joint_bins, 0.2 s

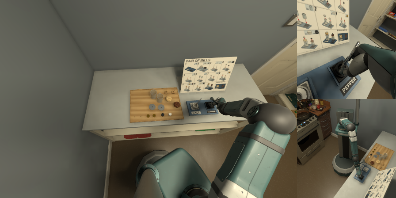R joints -29 62 92 -15 31, 614 336 71, -3 34 -94, 100 7 0, 13, tips 15 27 125, 15 67 126, 7 43 69. Torso joints 772. Base. Head 62 62. Camera -30 230 885, 22 42 -88, 88 -47 0

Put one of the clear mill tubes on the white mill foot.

128 122 131 130 128 29 128 129 128 128 128 128 128 128 128 128 128 128 128 128 128
